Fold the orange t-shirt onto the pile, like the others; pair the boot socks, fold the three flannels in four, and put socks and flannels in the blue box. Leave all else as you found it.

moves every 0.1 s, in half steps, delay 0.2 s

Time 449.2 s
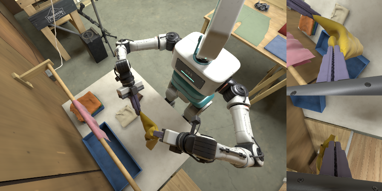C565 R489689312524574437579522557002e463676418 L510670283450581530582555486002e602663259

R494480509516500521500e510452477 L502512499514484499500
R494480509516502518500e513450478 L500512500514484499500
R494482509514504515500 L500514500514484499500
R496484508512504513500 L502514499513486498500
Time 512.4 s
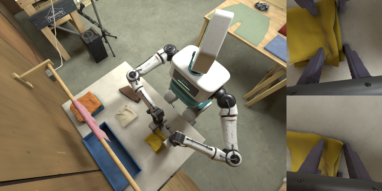C565 R519786308503598481579510561047e477711384 L533786290482598507579510561047e616725260

R492506493498500501493 L494504495501500502494
R492506493 L492504493
R494506495498500501494 L495504494500500500495
R494506495 L494504495
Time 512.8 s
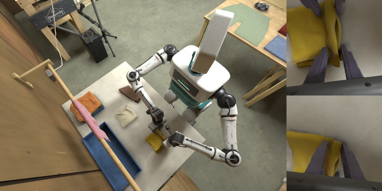C565 R518786307503598481579510561032e477711384 L532786289482598507579510560032e615726260

R495506496500500500494 L495506496500500500495
R494506495 L496506495
R495506496500500500495 L498506497502500499494
R495506496 L496506495
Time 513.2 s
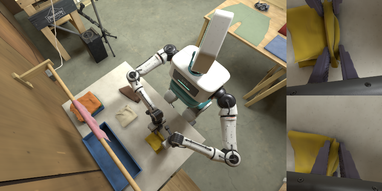C565 R517786306502598480579511561021e477711384 L531786288481598507579511560022e614726260

R496506498502500499494 L498506497500500500494
R495506496 L496506495
R495506496502500499496 L496508495500500497496
R493506498 L496506495
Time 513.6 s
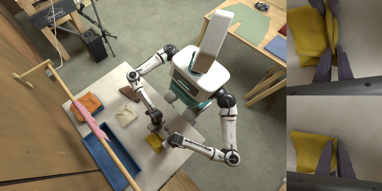C565 R516786306502598480579511561012e477711384 L530786288481598507579511560012e614726260

R495506496500500500495 L498506497
R495508496500500500495 L498506494
R493508498 L498506494
hold
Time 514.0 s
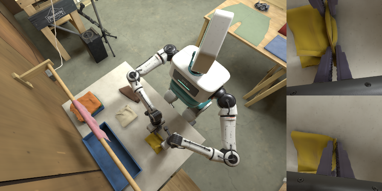C565 R515786305503598480579511561009e477712384 L529786287482598507579510560009e613726260

R497508500
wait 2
R498510501
hold
R498508501
hold
L499508498
hold
L500506497
hold
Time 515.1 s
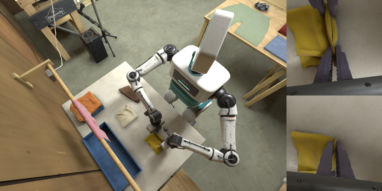C565 R515786305503598480578511561009e477712384 L529786287482598507579510560009e613726260

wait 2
R497506500 L500504497500498500500
R497502500500500503500 L499500496498498501500
R496492498498500504500 L499492496497500502500
R496484498498500504500 L496482495496500505500
R495476496496500505500 L495474496495500506500
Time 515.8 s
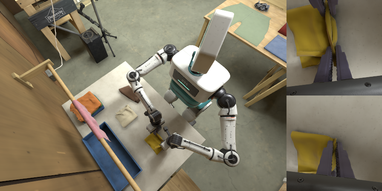C565 R515786304502598479578511561009e477711384 L529786287481598507579511561009e613726260

R494472495493500508500 L494472495493500508500
R491470494493500508500 L492472493493498508500
R490470493493498508500 L492472493494498509500
R490472493494498509500 L490472493494500509500
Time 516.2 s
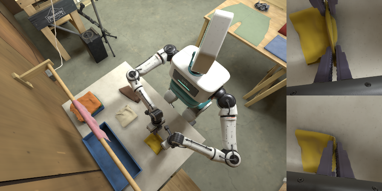C565 R514781304498597476578517561008e477709384 L528781286477597503578517560009e614724259

R490474493494500509500 L490472493493500508500
R490476493493500508500 L490476493495498506500
R490480493495498506500 L491480494495498506500
R492486496498498504500 L494486495496500505500
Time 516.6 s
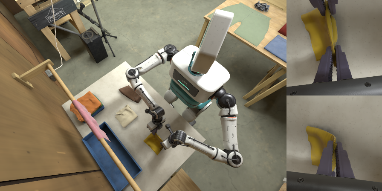C565 R512776302493596472576523560008e476705384 L526776284471596499577524560009e615722259

R495492496498500504500 L498492497
L499496498498500501500
R500500500500500500500
hold
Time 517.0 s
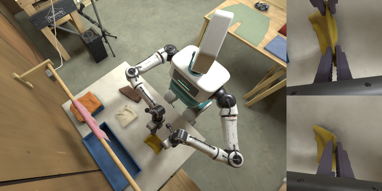C565 R510772301488594469574529560008e476703384 L524771283467594496575529559009e615721258

hold
R496496498 L496496498
R492492496498500501500 L492492496498500501500
R487484492495500504500 L487484492498500504500
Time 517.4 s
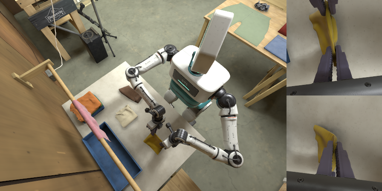C565 R510772301488594469574529560008e476703384 L524771283467594495575529559009e615721258

R482476489495500506500 L483476488496498505500
R476468485495500506500 L476470485495498506500
R472466483495498506500 L472468486493500508500
R469466485493498508500 L469466485493500508500
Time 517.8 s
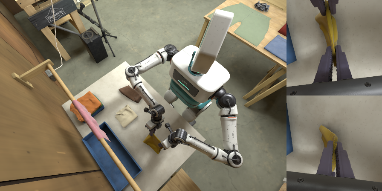C565 R506767299485593466573533559008e476701385 L521767281464593493574533559009e613720258

R469466485492498509500 L469468485493498508500
R470470487493498508500e496478511 L469470488494498509500
R469472488493500508500 L467470489494500509500
R466470488493500508500 L467470489493500508500
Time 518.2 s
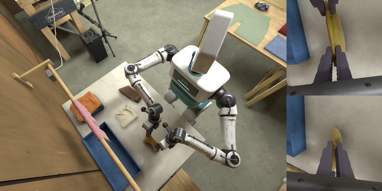C565 R501761296482590462571539559008e475698386 L515761278460591489572539558009e609718258

R464470489493500508500 L466472491492500509500
R464472492493500508500 L464472492492498509500
R462474493492498509500 L462472493494498509500
R459474495493498510500 L460472497494500509500
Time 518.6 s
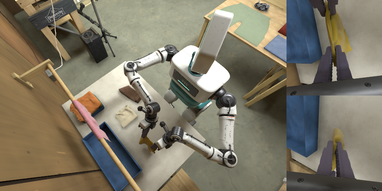C565 R492754293476587457568547556008e474694389 L507753276454587483568547556009e605717258

R459474498494500509500 L459474498492500509500
R459474498493500508500 L459476498492498509500
R459476498493500508500 L459478498493498508500
R456480498493500508500 L459480498493500508500
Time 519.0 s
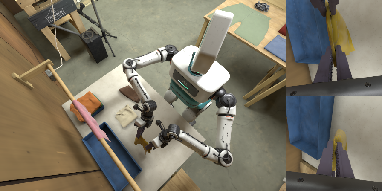C565 R484748292471583452564554554008e472692392 L498748275448583479565554554009e598716259

R456484498492500509500 L458482497493500510500
R456486498492498509500 L458486497493500510500
R456488495493498508500 L456488495493498508500e478494507
R455490493493500508500 L455488493493498508500e478492507
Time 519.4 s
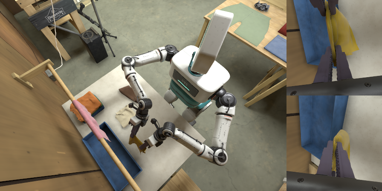C565 R474743292466578447560561551008e470692397 L489743274443578474561561551009e592715261

R455490493493502510500 L457490492492500509500
R455492493493500510500 L457490492492500509500
R455492493493500508500 L455490493493500510495
R456492495493500508500e495500514 L456494495494500509495
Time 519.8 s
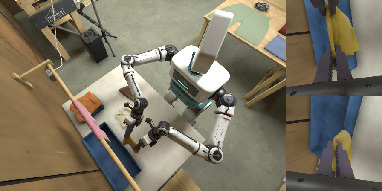C565 R464741290461573443556567548008e469693400 L479741273439573470557567548009e586713263

R461494494493500508500e497496510 L462496493495500506495
R466496495495500506500e498500507 L469496495495500506500
R475498496495500504500e496508505 L475498496495500506500
R483498498497500502500 L483500498
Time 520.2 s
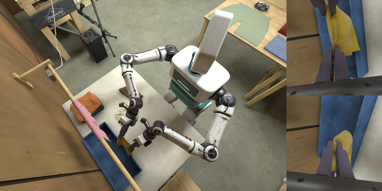C565 R456740289458568440552572545008e468693403 L471740272436569467553571545005e581714265

R490498497 L490500497498500501500
R496500498
hold
hold
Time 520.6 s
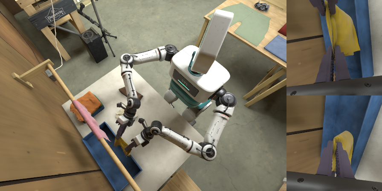C565 R452740288456566439551574544008e467694404 L467740271434566465551574543005e579714267

hold
hold
hold
hold
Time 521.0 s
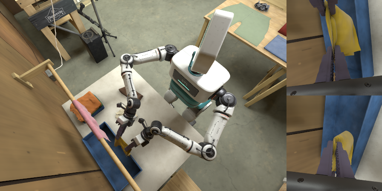C565 R452740288457566439551574544008e467694403 L467740271434566465551574543005e579714267

R501500502
hold
R500500500
hold
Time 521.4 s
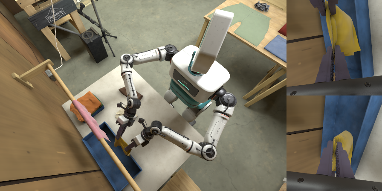C565 R452740288457566439551574544008e467694403 L467740271434566465551574543005e579714267

R499502498 L499500498
R496502498498500501500 L496500498498500501500
R491502494498500504500 L491502494
R486504491496500505500 L486504491498500504500
R483506488496500505500 L482506489495500506500
R479508486495500506500 L479508488495502506500
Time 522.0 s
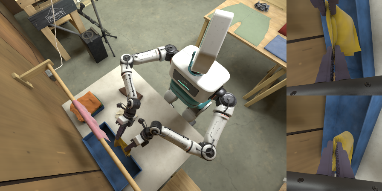C565 R451740288456565438550575543008e467694403 L466740270433566465551575543005e578714267

R478508484495500506500 L478510487495502506500
R476510485496500505500 L478510487495500504500
R478512487496500505500 L478512487495500504500
R479514488495500504500 L479514488496500505500
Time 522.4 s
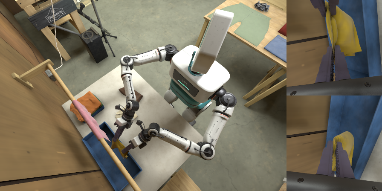C565 R447741285453561436547578541008e467697402 L462741268431562463548578540005e577716268

R479516488495500504500 L479516488496500505500
R479518488 L479518488498500504500
R479518488498500504500 L480518487498500504500
R482518489498500504500 L480518487498500504500
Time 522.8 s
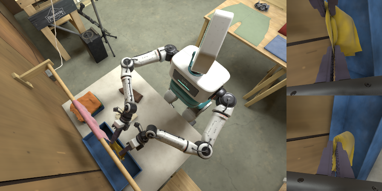C565 R442745282451558435544581538008e468700401 L456744265429558461546581538005e575718269

R479518488495500504500 L479516488495500504500
R479516488495500504500 L479516488495500504500
R479514486 L480514487
R481510484498500504500 L481512484498500504500
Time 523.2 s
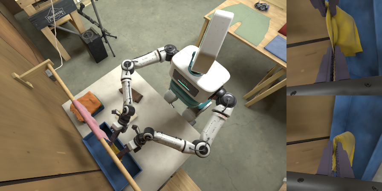C565 R438748279450556434543582537008e468703399 L453748262427556461544582537005e573720271

R478508484 L478508481
R476508481e510502483 L476508481
R474508479498500501500e511500474 L473506480498500501500
R472506479 L473506478
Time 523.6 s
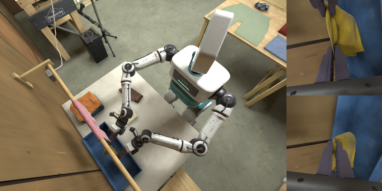C565 R433751276449553432540584535008e470706396 L447751259426554459542584535005e571722273

R472504476498500501500 L473504478498500501500
R470504477498500501500 L472504476498500504500
R470504477 L470504477
R472504476498500501500 L470506477
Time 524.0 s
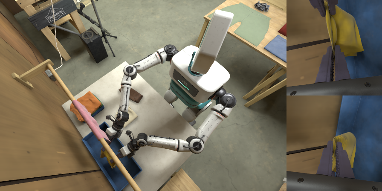C565 R427753271448552432540585535008e473707390 L441753254426553459541584534005e566721277

R473504478497500502500 L473504478498500501500
R474504479 L474504479
R477506482 L477504482498500501500
R481506484500502503500 L481504484498500501500
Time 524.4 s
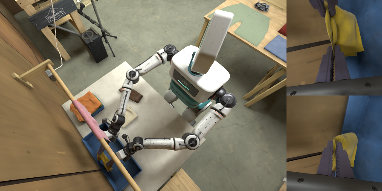C565 R420754266448551431539586534008e477709383 L435754249425552458540585533005e561720282

R485506486 L485506486497500502500
R487506490498500501500 L489506488
R491508494 L494508495
R496510498 L497508500
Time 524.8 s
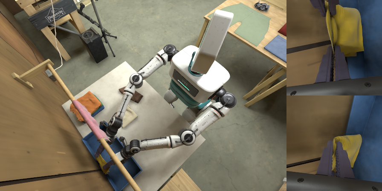C565 R416755262447550431538586533008e483711376 L431755245424550458539586532005e556718287

R503510500502500499500 L501512502502500499500
R505512504 L505512504503500498500
R508512507503500498500 L506512505503500498500
R509514508503500498500 L509514506503500498500
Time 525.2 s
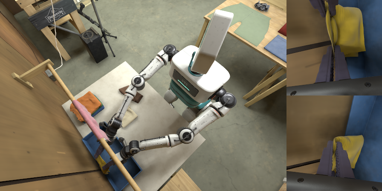C565 R415757261447550431538586533008e486713374 L430757245425550458540586532005e554719289

R509514508504500495500 L510516507502500496500
R509516508504500495500 L512514509504500495500
R512516509505500494500 L510514510505500494500
R513516510507500492500 L513516510505500494500
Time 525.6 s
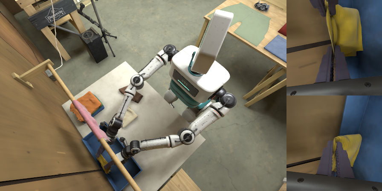C565 R417760263448552432540585535008e484713376 L432760246426553459541584534005e556720288

R514516512507500492500 L514518512507500492500
R514516512507500492500 L516518511507500492500
R515516514507500492500 L515516514507500492500
R516518515507500492500 L515518514507500492500
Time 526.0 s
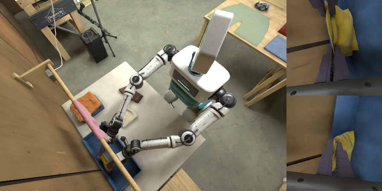C565 R420764265451558435544581539008e482713377 L435763248429558461545581538005e557721286

R515516514507500492500 L515518514507500492500
R515518514506500491500 L515516514506500491500
R517516512507500492500 L514514512506500491500
R515516514508500491500 L514514512508500491500
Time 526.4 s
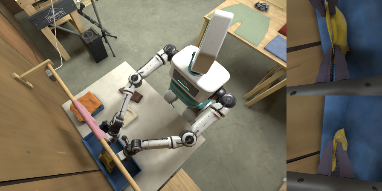C565 R423767268454564438549576542008e481713379 L438767251432564464550576542005e558722285

R514514512508500491500 L514514512508500491500
R514514512506500491500 L516514511508500491500
R516514511506500491500 L515514514508500491500e502494496
R514514512508500491500e499492498 L514514512507500492500e500492497
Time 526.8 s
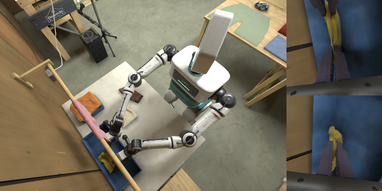C565 R426771271459570442553571547008e480713380 L441771254436570468555570546005e558722285

R514512512508500491500 L514512512506500491500
R514512512508500491500 L515512514507500490500
R514512512507500492500 L514512512508500491500
R513510510507500492500 L512510509507500492500
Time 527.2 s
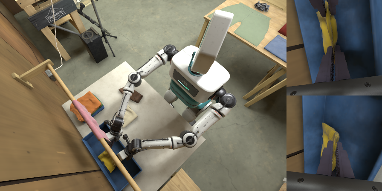C565 R430774274463575445558564550008e480713380 L444773257441576472559564549005e559721284

R509508508505500494500 L510510507505500494500
L505506506
R502502503502500499500 L502504503502500499500
hold
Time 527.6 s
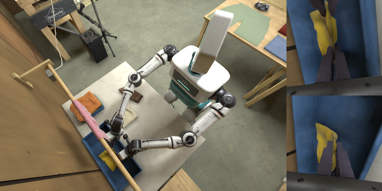C565 R432776276468580449561558553008e480713380 L447776259445580476562558552005e558721285

L502500499
hold
hold
hold
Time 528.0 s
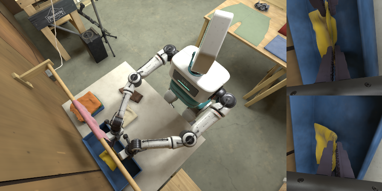C565 R432776276468580450562558553008e480713380 L447776259446581476563557553005e558721285

R500500500500500500514 L500500500500500500517
hold
hold
hold
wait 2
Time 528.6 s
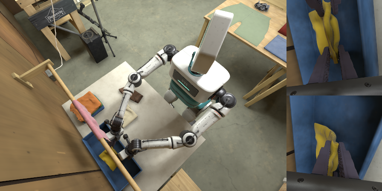C565 R432776276468580450562558553022e480713380 L447776259446581476563558553022e558721285

hold
hold
L501498502
R503496500 L502496503
R504494502 L504494502
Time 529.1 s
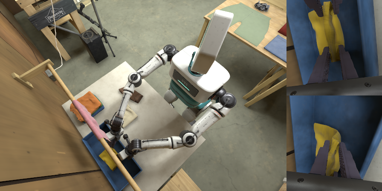C565 R432776276468580450562558553022e480713380 L447776259446581476563557553022e558721285

R504490505 L505492504
R505488506 L506488505
R508484507 L508484507
R510484507 L509482508
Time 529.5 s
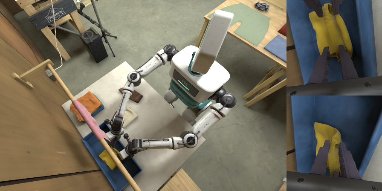C565 R433775277468580450562558553022e479712381 L448775260446581476563558553022e559721283

R510482510 L509480508
R511480512 L512480509
R513476510 L513478510
R514476509 L513474510
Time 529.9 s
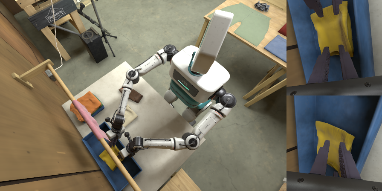C565 R435771279468580450562558553022e476710385 L450770262446581476563558553022e561720281

R514474512 L513472510
R515472514 L515472514
R515470514 L515472514
R514472512 L514474512
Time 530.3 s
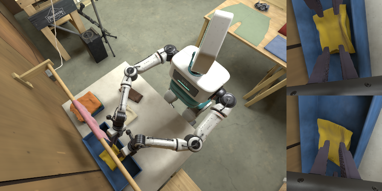C565 R438765281468580450562558553022e474706388 L453765264446581476563558552022e564719278

R513476510e494480515 L513476510
R512484509e495482514 L509482508
R506488505 L506488508
R502494503
